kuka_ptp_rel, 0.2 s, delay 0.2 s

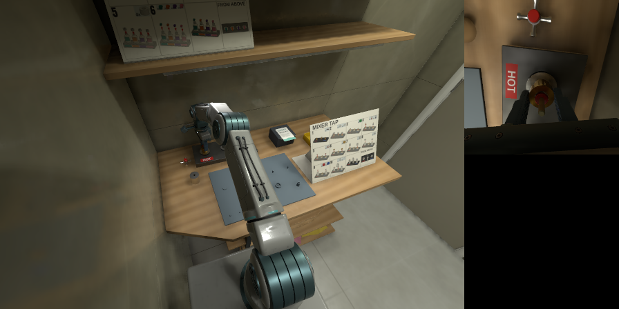R joints 1 66 15 52 -16 63 -89, 747 62 80, 0 0 -100, 98 20 0, 37. Torso joints 610. Base. Head -17 46. Camera 1 127 772, 67 -20 -72, -29 -96 0

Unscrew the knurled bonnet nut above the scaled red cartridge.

PTP_REL {A1 0.69, A2 0.12, A3 1.67, A4 0.25, A5 -1.67, A6 0.12, A7 -8.80}
GRIP(54.0)
